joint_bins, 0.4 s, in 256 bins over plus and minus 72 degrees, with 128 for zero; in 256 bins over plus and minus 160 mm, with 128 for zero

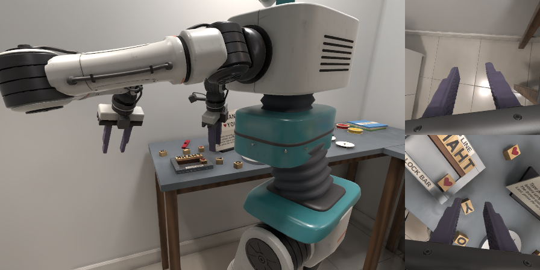R joints 87 3 -101 113 -106 98 88, 336 -13 883, 24 -22 -95, 35 -89 30, 39. L joints 66 72 -76 125 -128 75 48, 480 331 914, 48 10 -87, -10 -98 -17, 46. Torso joints 376. Base. Camera -264 559 1174, 73 -62 -29, -65 -76 -1

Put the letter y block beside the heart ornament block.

130 127 123 133 125 129 203 78 127 128 128 128 127 127 128 92 131 128 128 128
